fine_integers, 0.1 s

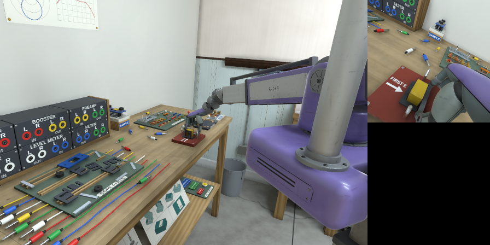R 716 85 34, -18 20 -96, 75 67 0, 29, tips 15 13 122, 15 80 123, 7 33 70, -8 29 64, -17 31 57. Base. Camera -312 568 466, 87 -37 -32, -38 -92 5
71574,8475,3378,-11819,-26401,-1628,2876,1484,1280,12217,1529,8035,12318,691,3275,7000,-752,2857,6370,-1708,3110,5652,0,0,0

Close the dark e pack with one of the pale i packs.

71469,8555,2909,-11823,-26400,-1628,1343,1534,1730,12167,1529,7635,12318,690,3300,6965,-770,2862,6227,-1650,3118,5719,4,12,-4
